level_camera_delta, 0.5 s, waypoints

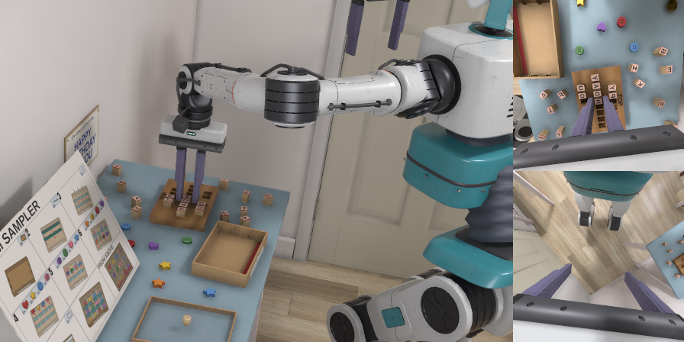R 340 522 1740, 0 100 0, -81 0 -59, 128. L -52 781 1395, 0 100 0, -99 0 12, 23. Base. Camera 817, 5 45 89, 99 -12 0

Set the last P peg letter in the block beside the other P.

R500500501 L533470488500477500506 B500500500
